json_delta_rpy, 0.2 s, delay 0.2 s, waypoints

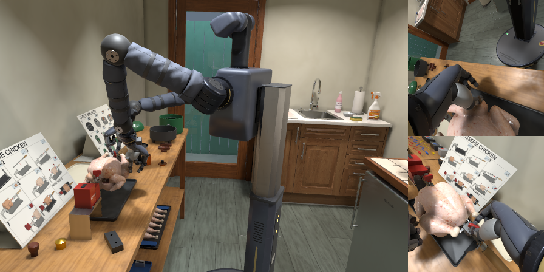R 544 209 174, -21 16 -97, 61 79 0, 0, tips 16 38 124, 16 55 125, 7 45 63, -10 43 56, -22 42 51. L 393 241 130, 23 16 -96, 28 94 22, 14, tips 13 -26 124, 15 -65 126, 6 -44 74, -10 -40 66, -21 -39 60. Base. Camera -395 1114 613, 45 -85 -27, -88 -48 4

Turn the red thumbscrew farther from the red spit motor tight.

{"right": {"position": {"x": 0.8, "y": 0.5, "z": -0.2}, "thumb": {"thumb_x": 0.6, "thumb_y": 12.3, "thumb_z": -4.4}, "index": {"index_x": 1.9, "index_y": -11.8, "index_z": -3.8}, "middle": {"middle_x": 0.0, "middle_y": 0.0, "middle_z": -0.2}, "ring": {"ring_x": -0.1, "ring_y": 0.2, "ring_z": -0.1}, "little": {"little_x": 0.4, "little_y": 0.0, "little_z": -0.1}}, "left": {"position": {"x": -2.2, "y": -1.7, "z": -0.2}, "rotation": {"roll": -0.6, "pitch": 0.2, "yaw": 0.4}, "grip": 0.15, "thumb": {"thumb_x": 0.0, "thumb_y": 0.0, "thumb_z": 0.2}, "index": {"index_x": -0.3, "index_y": -0.5, "index_z": 0.0}, "middle": {"middle_x": -0.3, "middle_y": -0.1, "middle_z": 0.0}, "ring": {"ring_x": -0.1, "ring_y": -0.1, "ring_z": -1.0}, "little": {"little_x": 0.4, "little_y": 0.0, "little_z": 0.5}}}
